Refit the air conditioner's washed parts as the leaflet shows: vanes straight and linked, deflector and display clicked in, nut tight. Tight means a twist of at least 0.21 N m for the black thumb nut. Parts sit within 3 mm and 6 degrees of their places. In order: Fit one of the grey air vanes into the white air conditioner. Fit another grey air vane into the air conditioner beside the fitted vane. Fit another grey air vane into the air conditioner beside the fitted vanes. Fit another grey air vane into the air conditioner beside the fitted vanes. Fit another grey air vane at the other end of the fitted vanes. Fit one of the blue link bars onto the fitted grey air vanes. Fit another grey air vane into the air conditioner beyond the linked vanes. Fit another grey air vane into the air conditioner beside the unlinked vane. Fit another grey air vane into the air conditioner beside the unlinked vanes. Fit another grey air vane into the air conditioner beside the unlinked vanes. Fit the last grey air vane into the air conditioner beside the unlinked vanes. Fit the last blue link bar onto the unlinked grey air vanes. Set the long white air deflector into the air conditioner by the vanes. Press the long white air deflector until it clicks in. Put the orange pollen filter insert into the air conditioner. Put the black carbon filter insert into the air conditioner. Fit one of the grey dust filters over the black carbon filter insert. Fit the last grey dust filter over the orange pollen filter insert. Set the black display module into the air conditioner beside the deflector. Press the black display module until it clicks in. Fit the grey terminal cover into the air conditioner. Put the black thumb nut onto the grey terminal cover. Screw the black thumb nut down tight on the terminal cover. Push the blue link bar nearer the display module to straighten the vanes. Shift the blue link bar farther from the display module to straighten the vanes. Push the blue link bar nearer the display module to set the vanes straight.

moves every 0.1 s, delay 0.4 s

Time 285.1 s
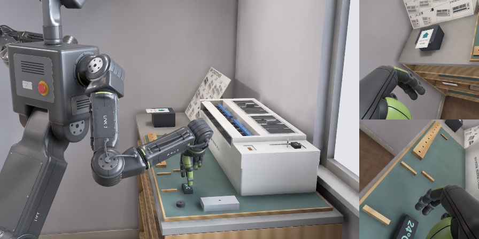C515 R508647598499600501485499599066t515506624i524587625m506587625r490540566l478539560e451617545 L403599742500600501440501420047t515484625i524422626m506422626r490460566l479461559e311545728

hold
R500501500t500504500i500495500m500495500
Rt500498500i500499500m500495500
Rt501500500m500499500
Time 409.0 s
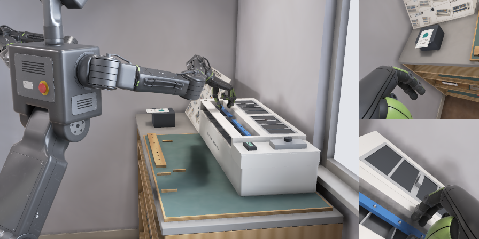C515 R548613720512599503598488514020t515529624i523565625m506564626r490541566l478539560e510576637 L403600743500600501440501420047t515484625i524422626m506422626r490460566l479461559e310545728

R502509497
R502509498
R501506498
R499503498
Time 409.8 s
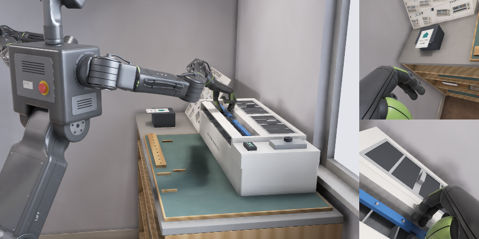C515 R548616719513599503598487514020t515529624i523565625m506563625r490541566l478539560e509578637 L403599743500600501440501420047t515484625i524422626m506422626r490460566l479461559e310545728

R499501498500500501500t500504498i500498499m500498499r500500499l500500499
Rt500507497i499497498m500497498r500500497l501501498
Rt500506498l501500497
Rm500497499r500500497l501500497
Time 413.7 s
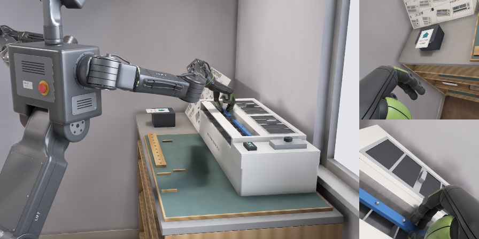C515 R548617719512599502598488515010t515535624i523560625m506559625r490541560l479540555e509578637 L403599743500600501440501420047t515484625i524422626m506422626r490460566l479461559e310545728

Rt501506498i500498500
hold
hold
hold
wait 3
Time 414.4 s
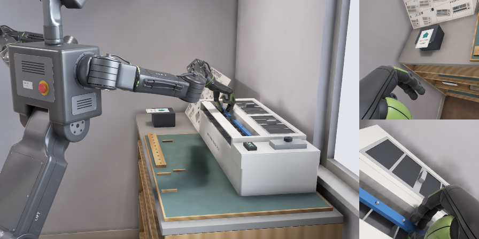C515 R548617719512599502598488515009t516535624i523560625m506559625r490541560l479540555e509578637 L403599743500600501440501420047t515484625i524422626m506422626r490460566l479461559e310545728

hold
hold
hold
hold
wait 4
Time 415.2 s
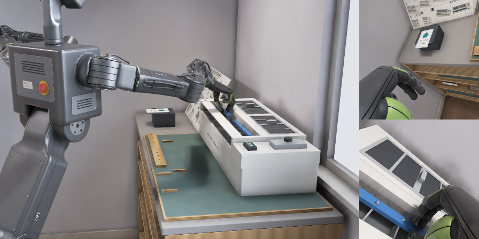C515 R548617719512599503598488515009t516535624i523560625m506559625r490541560l479540555e509578637 L403599743500600501440501420047t515484625i524422626m506422626r490460566l479461559e310545728

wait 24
R500500500500500502500
hold
R500500500
R499500500500500501500
hold
Rt500504499i500497499
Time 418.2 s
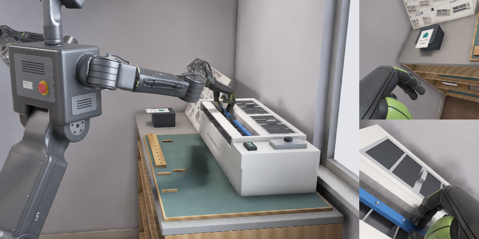C515 R548617719511599502598489515009t516535624i523560625m506559625r490541560l479540555e509578637 L403599743500600501440501420047t515484625i524422626m506422626r490460566l479461559e310545728

R500500499
hold
hold
hold
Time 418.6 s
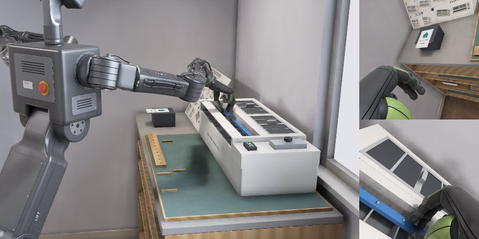C515 R548617719510599502598490515009t516535624i523560625m506559625r490541560l479540555e509577637 L403599743500600501440501420047t515484625i524422626m506422626r490460566l479461559e310545728

hold
hold
hold
hold
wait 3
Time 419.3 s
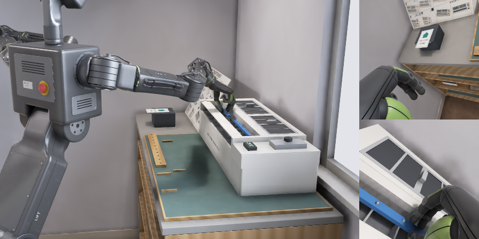C515 R548617719510599502598490515009t515535624i524560625m506559625r490541560l479540555e509577637 L403599743500600501440501420047t515484625i524422626m506422626r490460566l479461559e310545728

hold
hold
hold
hold
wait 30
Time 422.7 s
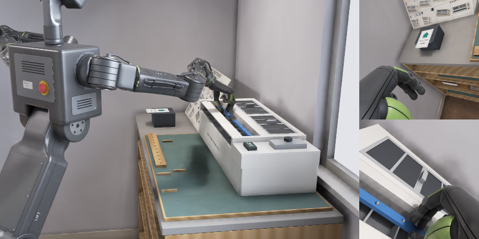C515 R548617719510599502598490515009t515535624i524560625m506559625r490541560l479540555e509577637 L403599743500600501440501420047t515484625i524422626m506422626r490460566l479461559e310545728

hold
hold
hold
Rt501505499m500498500
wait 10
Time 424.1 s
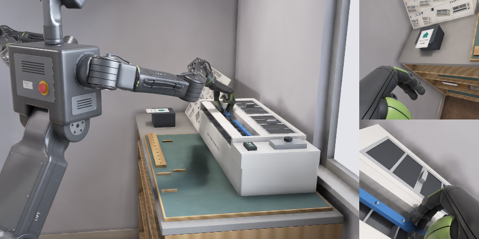C515 R548616719510599502598490515009t516535624i524560625m507559625r490541560l479540555e509577637 L403599743500600501440501420047t515484625i524422626m506422626r490460566l479461559e310545728

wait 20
Rm499497498
hold
hold
hold
hold
hold
hold
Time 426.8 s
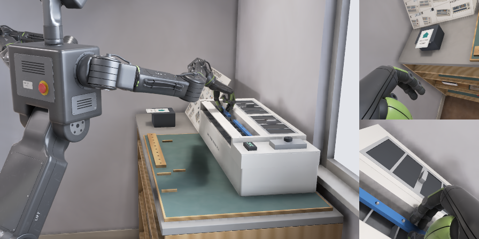C515 R548616720510599502598490515009t516535624i524559625m506559625r490541560l479540555e509577637 L403599743500600501440501420047t515484625i524422626m506422626r490460566l479461559e310545728

hold
hold
hold
Rm500498500
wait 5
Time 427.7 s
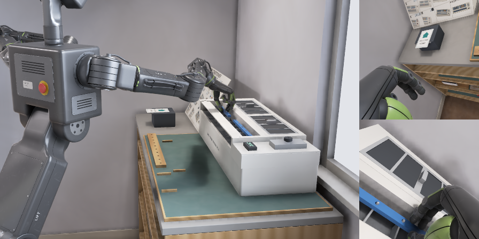C515 R548616720510599502598490515009t516535624i524559625m506559625r490541560l479540555e509577637 L403599743500600501440501420047t515484625i524422626m506422626r490460566l479461559e310545728

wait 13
Rt499505498
hold
hold
hold
hold
